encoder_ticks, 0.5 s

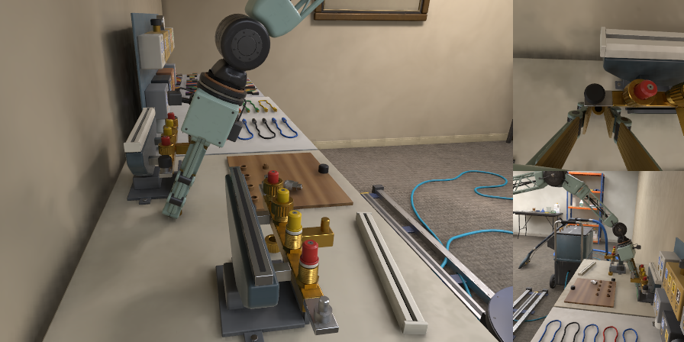R joints 0 70 61 -7 25 13, 1174 -22 30, 40 -5 -91, -13 -99 0, 30. Torso joints 191. Base. Camera 1117 659 379, -15 -91 -39, -99 16 1
2051,2846,2747,1971,2329,2191,30,191,0,0,2048

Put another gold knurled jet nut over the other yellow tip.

2042,2787,2817,1959,2319,2210,22,191,0,0,2048
